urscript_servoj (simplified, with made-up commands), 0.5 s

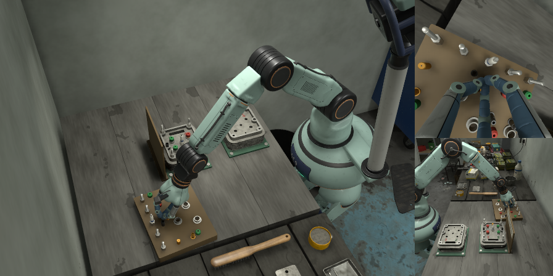R joints -11 35 93 -9 18 109, 615 113 46, 42 5 -91, 1 -100 -6, 0, tips 0 -4 146, 8 3 148, -2 3 145. Torso joints 238. Base. Camera 770 937 1287, -24 -64 -73, -94 34 1
servoj([-0.1850, 0.6120, 1.6214, -0.1650, 0.3098, 1.8968])
rq_move(255)
set_thumb([0.000, -0.004, 0.146])
set_index([0.008, 0.003, 0.148])
set_middle([-0.002, 0.003, 0.145])
set_torso([0.238])
set_base([0.000, 0.000, 0.0000])

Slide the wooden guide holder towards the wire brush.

servoj([-0.2048, 0.5482, 1.7545, -0.2423, 0.2527, 1.9904])
rq_move(233)
set_thumb([0.000, 0.011, 0.138])
set_index([-0.013, -0.008, 0.132])
set_middle([0.013, -0.007, 0.134])
